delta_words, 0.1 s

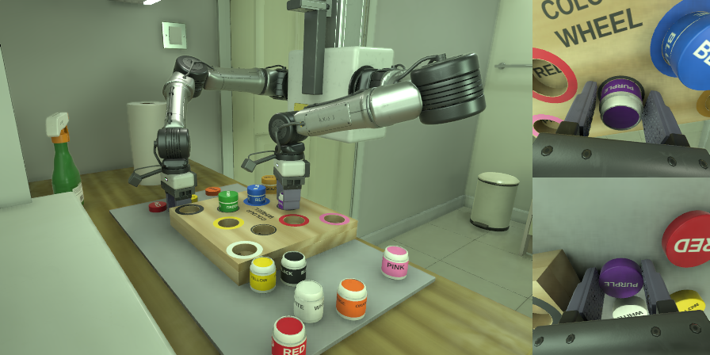R -223 343 838, 0 100 0, -59 0 81, 45. L 54 296 790, 0 100 0, -19 0 98, 54. Base. Camera 366, 0 29 96, 100 -1 0

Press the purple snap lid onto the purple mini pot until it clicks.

R up 1 close 9 L up 1 open 2
